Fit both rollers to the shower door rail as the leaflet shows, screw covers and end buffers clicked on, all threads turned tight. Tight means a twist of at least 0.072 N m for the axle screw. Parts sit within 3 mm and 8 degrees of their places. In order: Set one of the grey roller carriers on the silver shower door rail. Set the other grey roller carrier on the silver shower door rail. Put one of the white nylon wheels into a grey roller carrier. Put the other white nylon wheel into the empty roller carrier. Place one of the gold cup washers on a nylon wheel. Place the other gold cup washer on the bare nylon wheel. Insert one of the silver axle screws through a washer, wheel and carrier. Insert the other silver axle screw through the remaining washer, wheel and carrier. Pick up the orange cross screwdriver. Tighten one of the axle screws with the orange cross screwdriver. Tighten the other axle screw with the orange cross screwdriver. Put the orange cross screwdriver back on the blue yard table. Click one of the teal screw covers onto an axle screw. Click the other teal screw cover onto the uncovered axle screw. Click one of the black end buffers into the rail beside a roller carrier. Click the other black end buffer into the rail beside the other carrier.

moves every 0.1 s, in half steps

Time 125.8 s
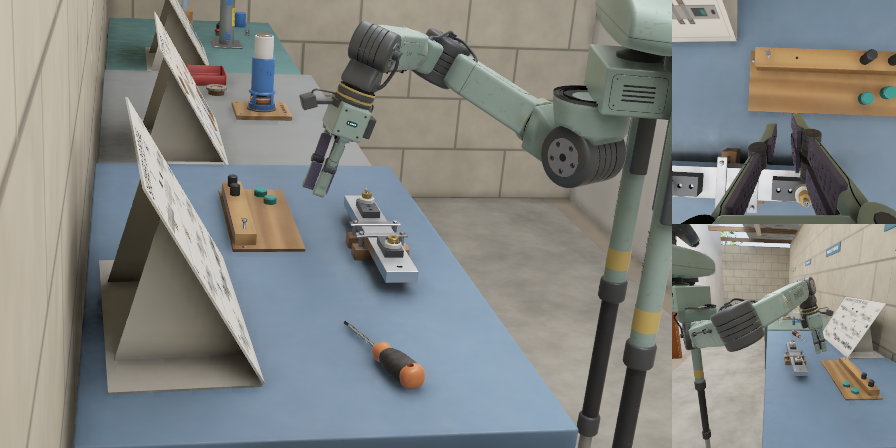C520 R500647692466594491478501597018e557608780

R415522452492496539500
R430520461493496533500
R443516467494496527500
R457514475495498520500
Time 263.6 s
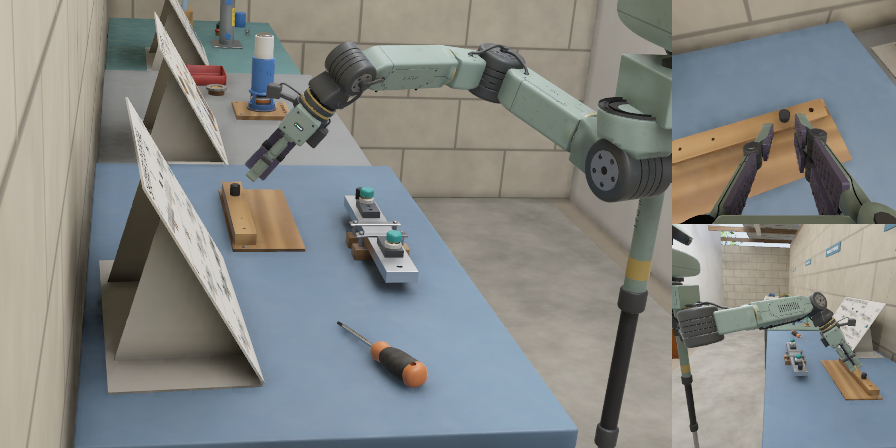C520 R475650720439579508512500599026e583611772

R477506502498502498500
R456512507499502496500
R452518506499500494500
R464518506
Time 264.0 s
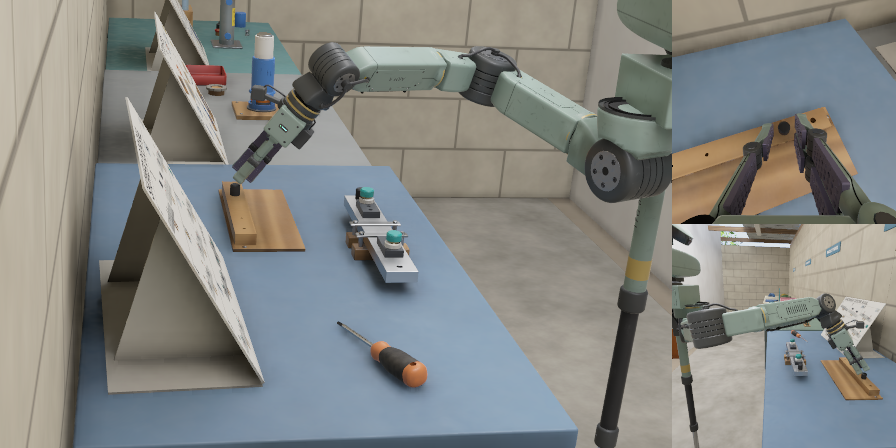C520 R468652721441581508513500599027e578613769

R481520503
R494522501
R498516500500500500500
hold
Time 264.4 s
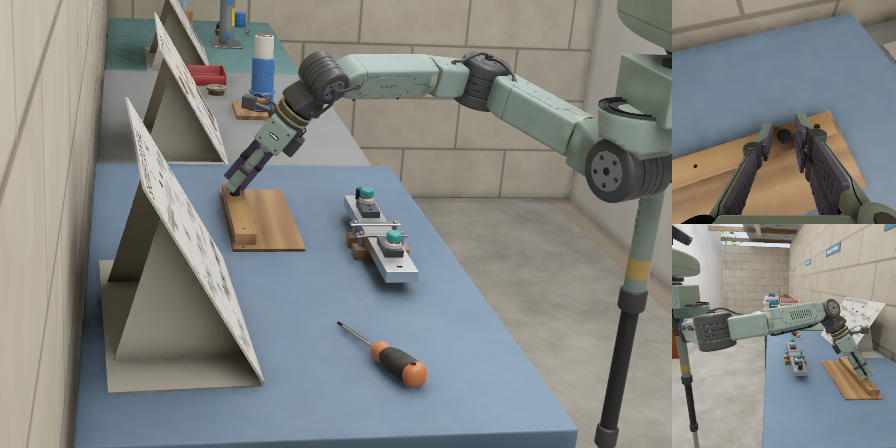C520 R466656722442581508513500599026e576615768

hold
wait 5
R502500500500500500473
hold
hold
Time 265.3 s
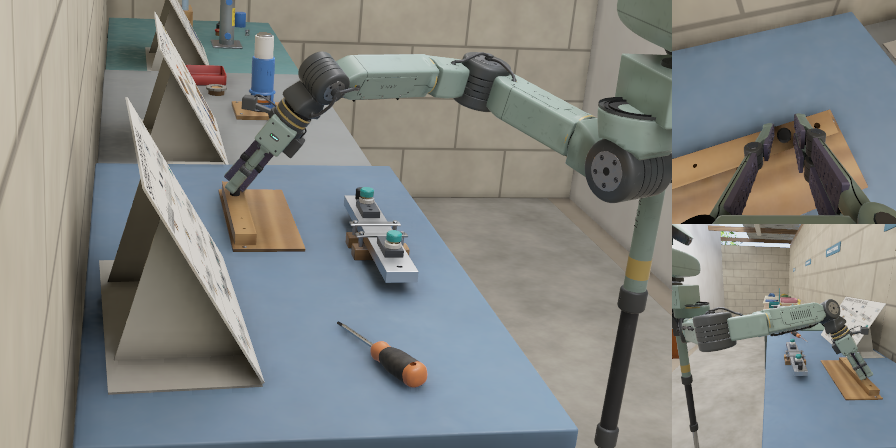C520 R466656721442581508513500599022e576615768

hold
hold
hold
hold
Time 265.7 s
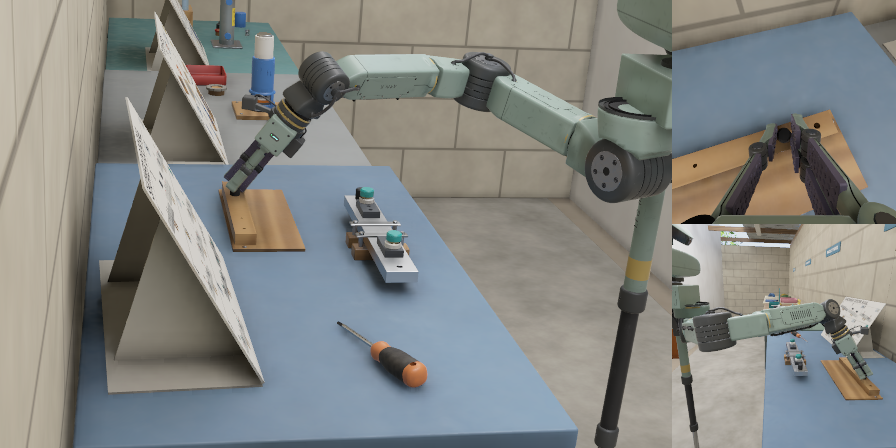C520 R466656721442581508513500599017e576615768

hold
R500496500
R500478500
R503460496
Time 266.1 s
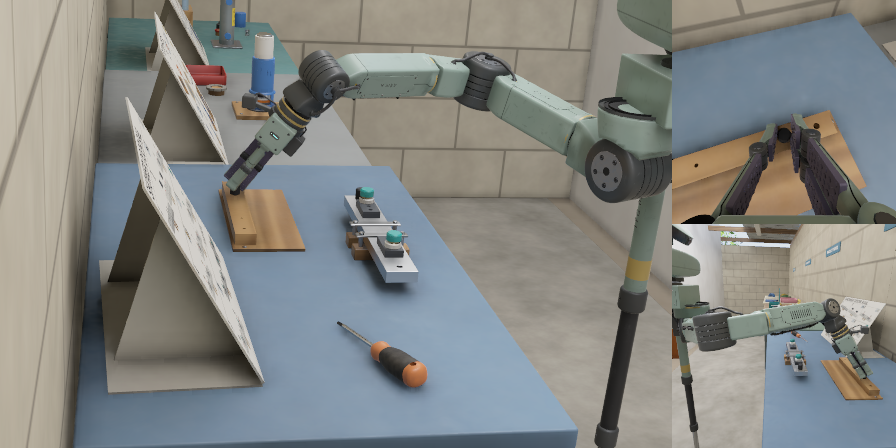C520 R466655722442581508513500599016e576614768

R513450482
R528452464
R549460439500498500500
R566468420
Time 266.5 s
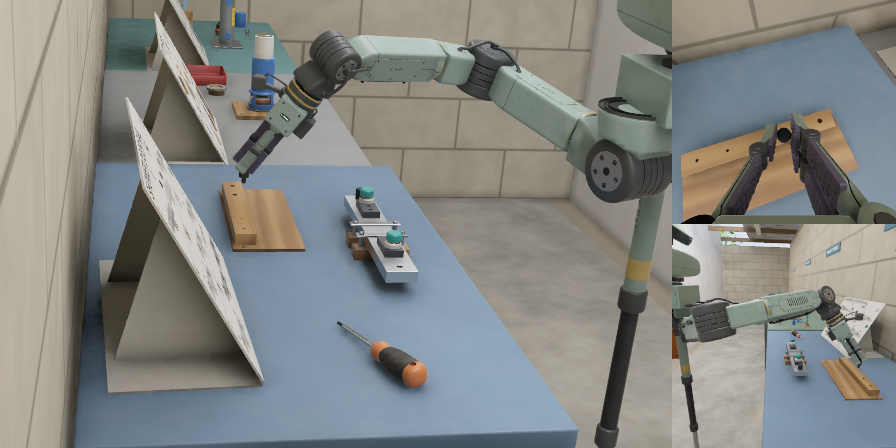C520 R472645714441581507513500599016e577608767

R577476406
R577482404500498498500
R577488406
R580490402500498498500e482482475
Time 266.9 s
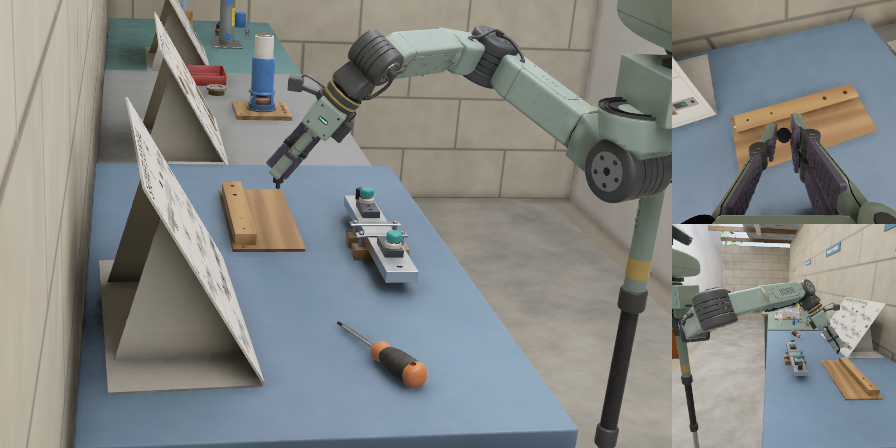C520 R488641694441581507511500599016e577602763

R580492402e465506470
R580494402500498498500e460504463
R577496404
R577498404500498500500
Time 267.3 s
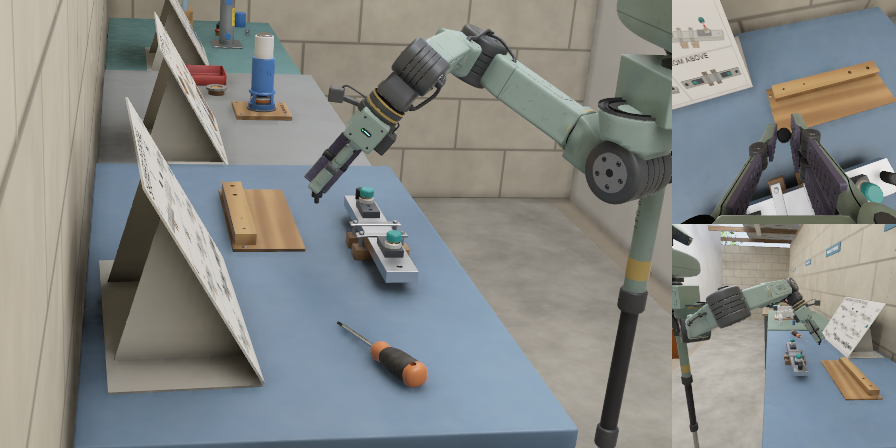C520 R503639677441581506510500599016e570600756

R575500405
R569502414498498500500
R559504429498498498500e459508444
R549504439e456522448
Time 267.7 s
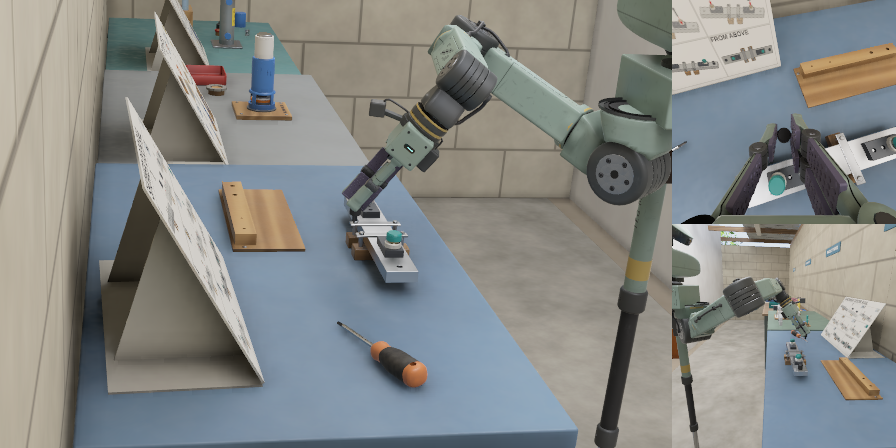C520 R520639656441581505509500600016e562596743

R541508450500498498500e468512452
R534508457
R531510461
R528514464500498500500
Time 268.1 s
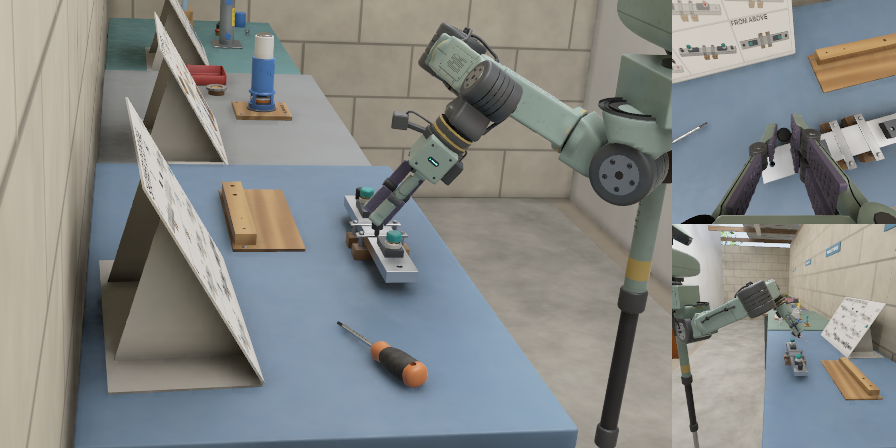C520 R528641647441581505508500600016e557597734

R523526473
R517534481
R508534489
R503528496
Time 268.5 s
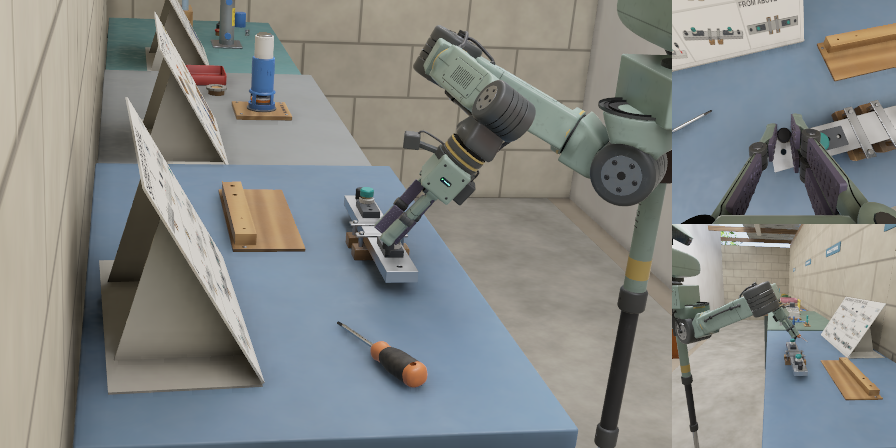C520 R532646642441581505508500600016e555598729

R500516500
hold
hold
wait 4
R502500500
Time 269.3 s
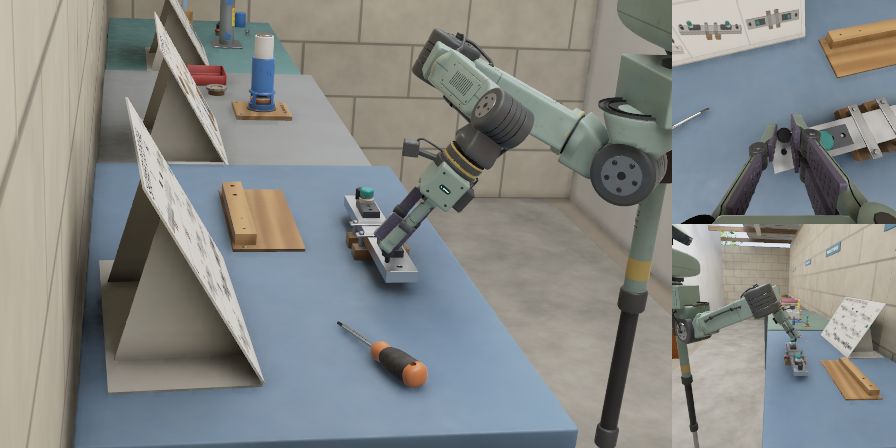C520 R532649642441581504508500600016e554599729

R508500499
R510500500
R512500500
R512502500
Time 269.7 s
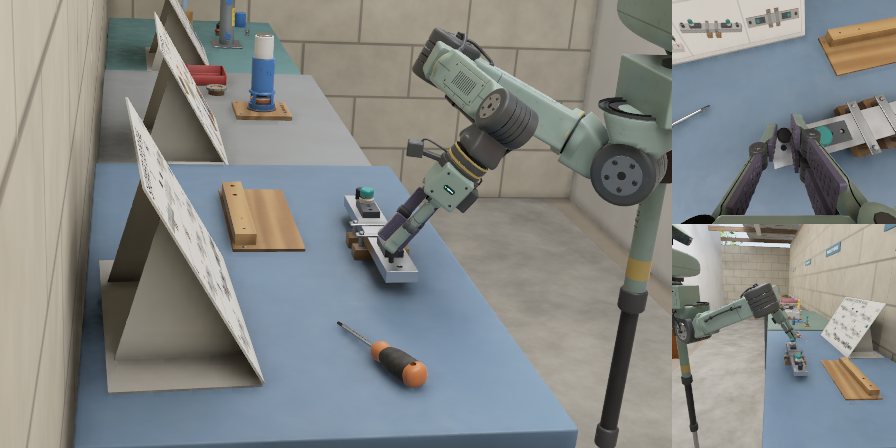C520 R533649642441581504507500600016e555598729

R512502500
R512502500
R512500498
R508502499
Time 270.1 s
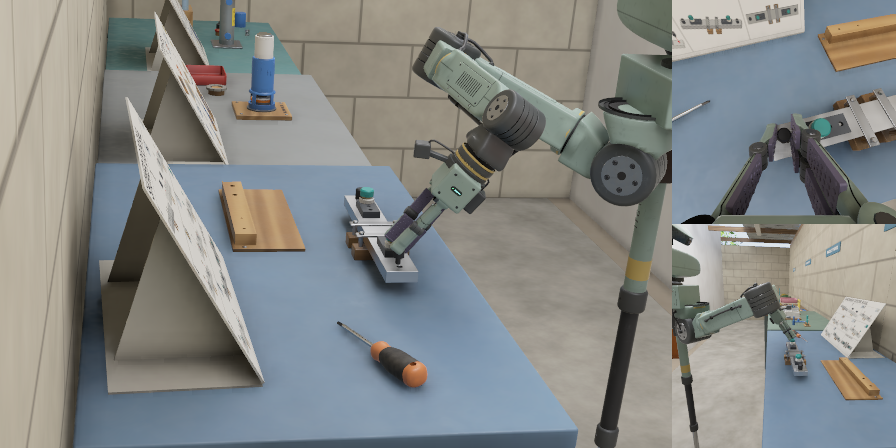C520 R536649642441581504507500600016e554598728

R504506501
R500510500
R500510500
R500510500
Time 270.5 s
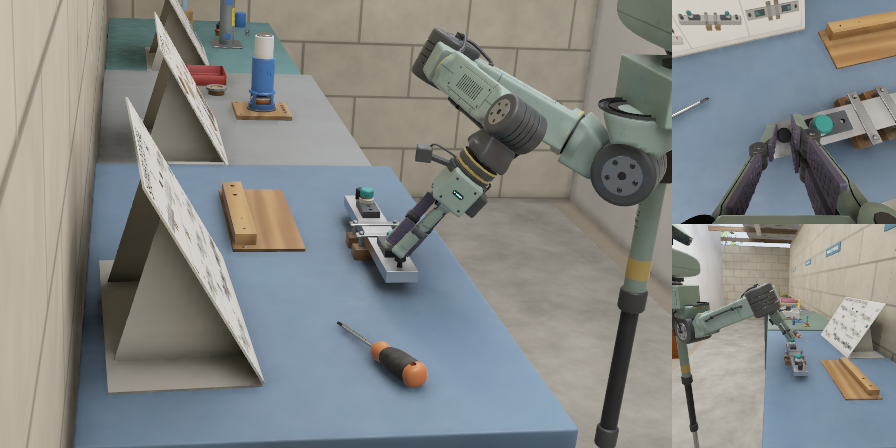C520 R537651642441581505508500600016e554598728

R500510500
hold
R500502500
hold
hold
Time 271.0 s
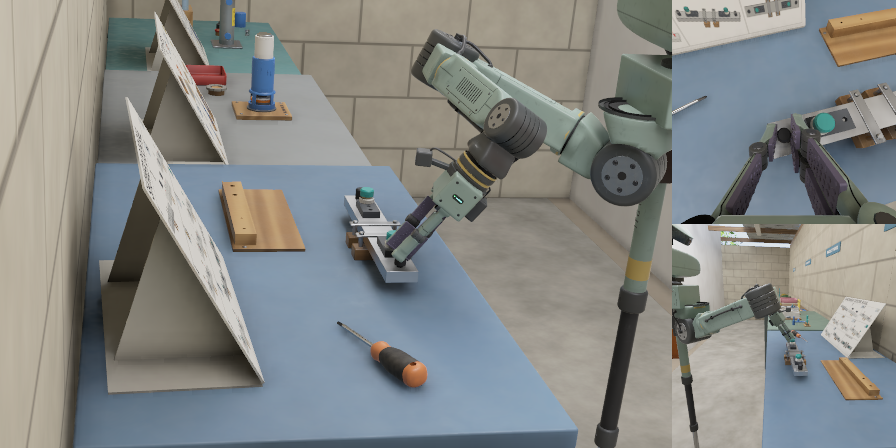C520 R537652642441581504508500600016e554599728

R500502500
R500506500
R500508500
R500510500
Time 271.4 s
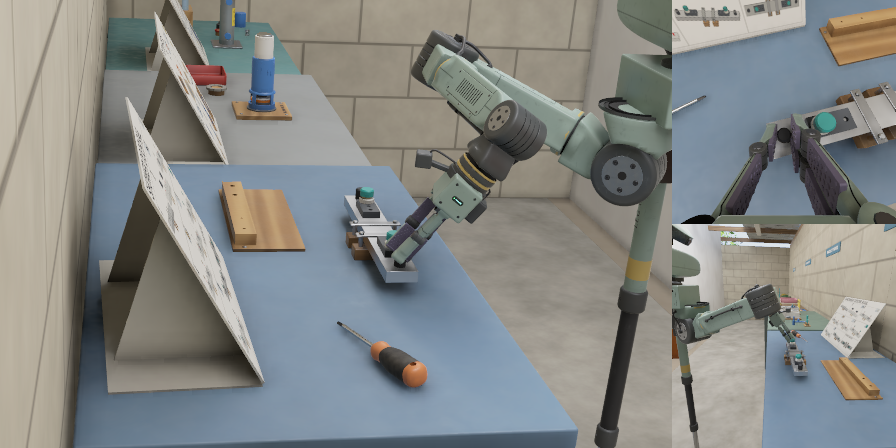C520 R537653642441581504508500600016e554599728

R500512500
R500514500
hold
R500510500
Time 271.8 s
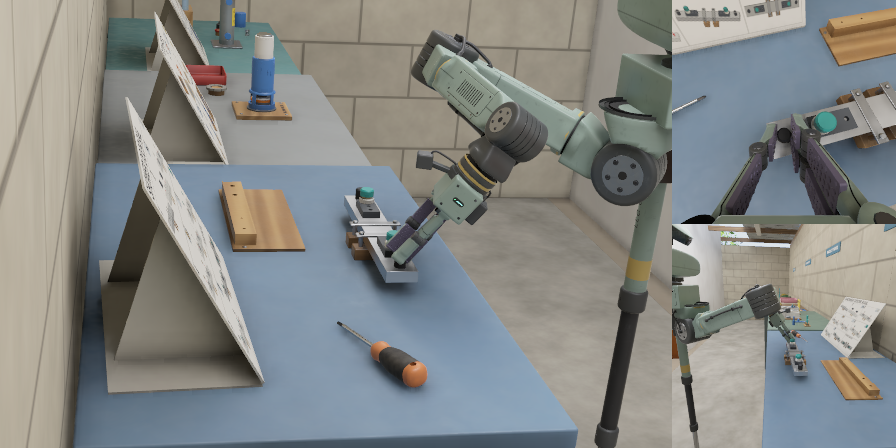C520 R537653642441580504508500600016e554599727

R500504500
R500498500
R500496500
hold
hold
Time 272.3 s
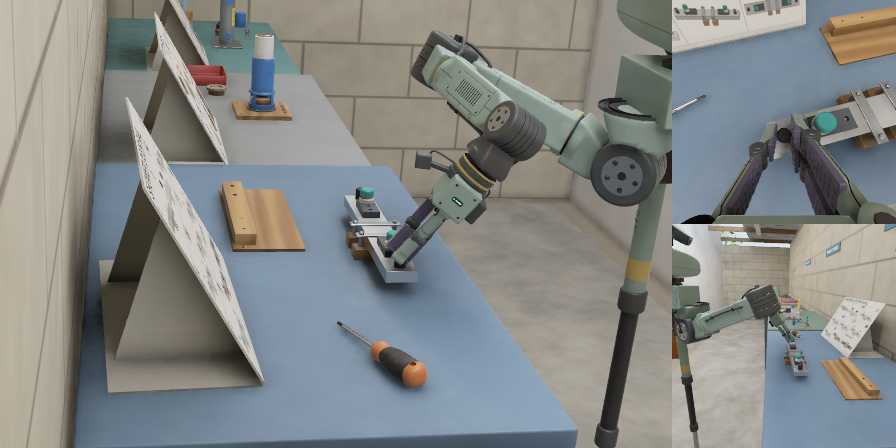C520 R537653642442581504507500600016e554599728

hold
hold
hold
R500500500
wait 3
R500500500500500500510
hold
hold
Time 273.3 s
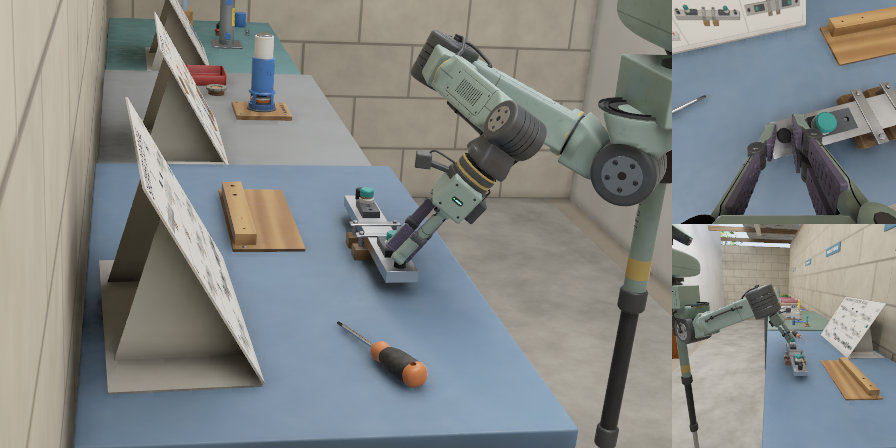C520 R536653642441581504507500600022e554599728

hold
R500494500
R500476502
R499458508500498500500
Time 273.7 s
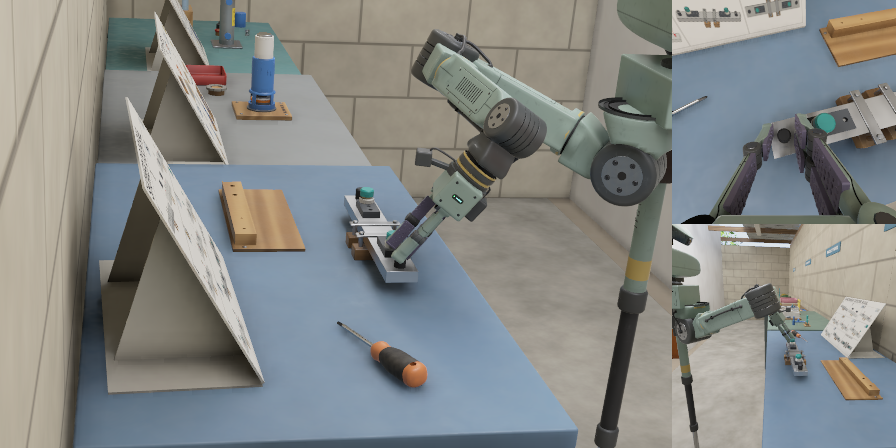C520 R536651642441581504507500600026e554598728

R493444527500490498500
R486440546501484496540
R481438562501478494540
R479440565501476494540
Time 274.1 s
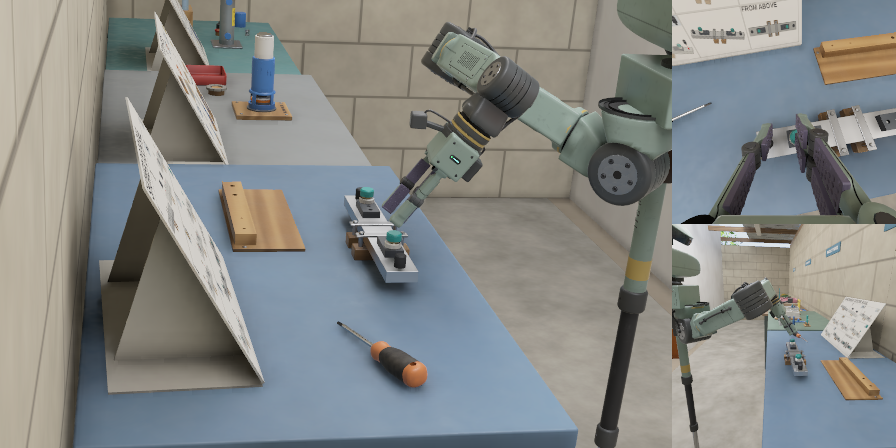C520 R534639651443582498497500600032e560598741

R482450558501478496540
R486462548500482498540
R490474533500488498540
R492482523500494498540
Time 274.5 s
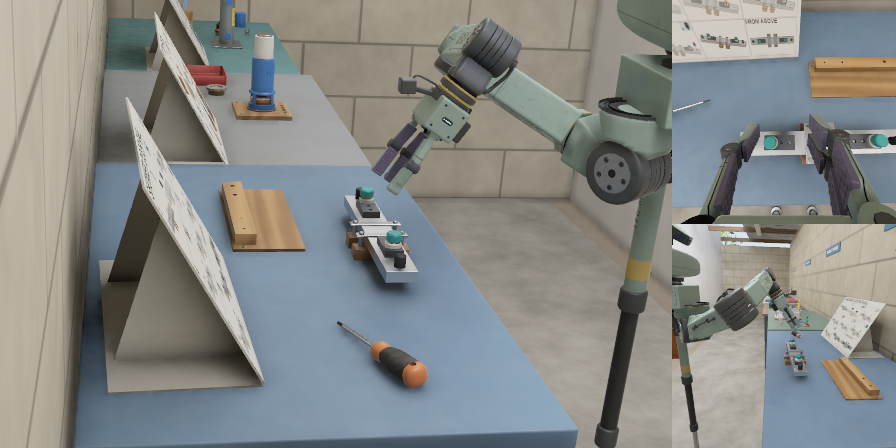C520 R531630661446584491483500599065e567603754

R496492510500498500540
R497500504500500500540
R500500500500500500537
R500500500
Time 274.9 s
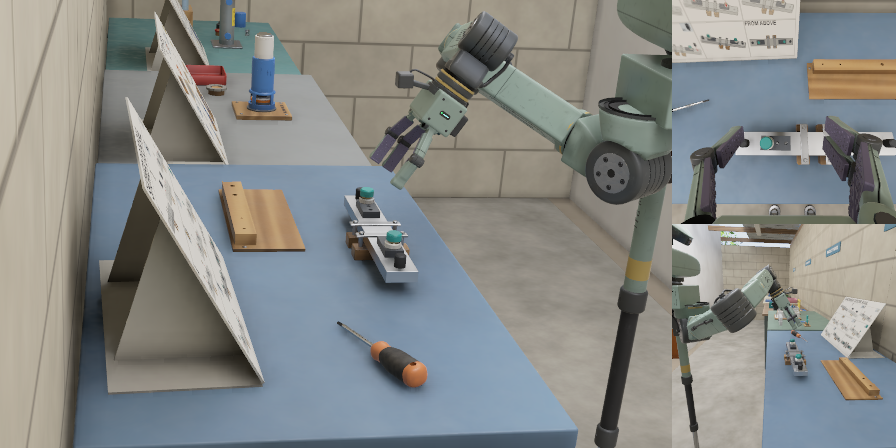C520 R530629662447584490482500598096e568603755

hold
hold
hold
hold
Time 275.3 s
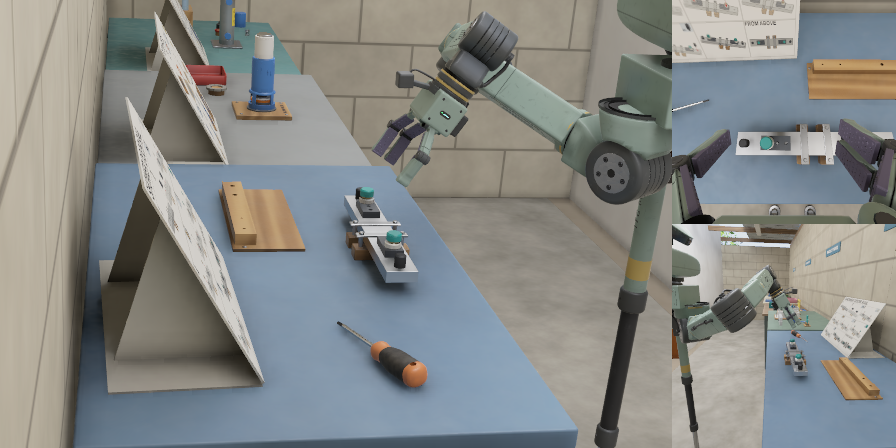C520 R530629662447584490482500598120e568603755

hold
hold
hold
hold
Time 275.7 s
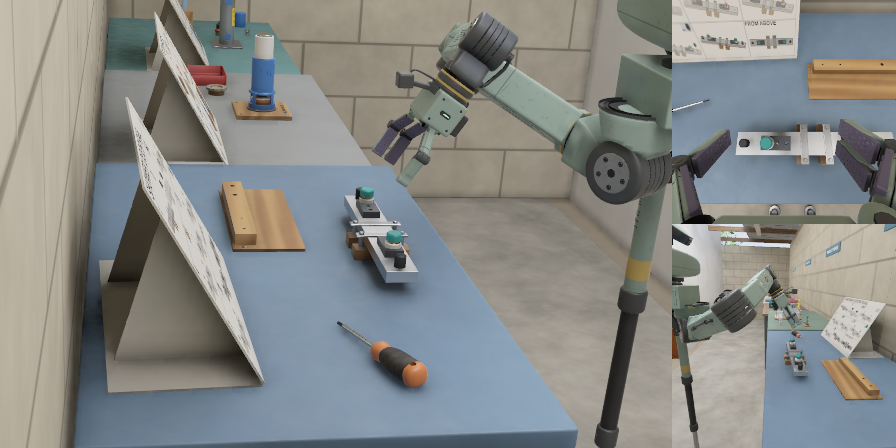C520 R530629662447584490482500598120e568603755

hold
hold
hold
hold
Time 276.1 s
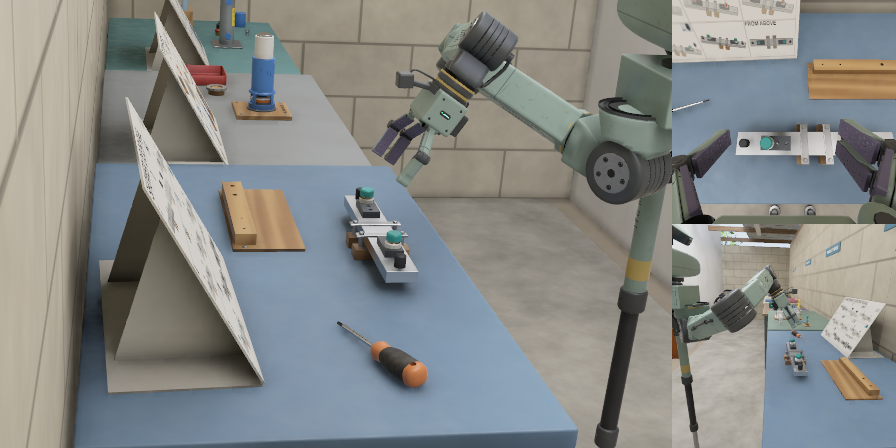C520 R530629662447584490482500598120e568603755

done
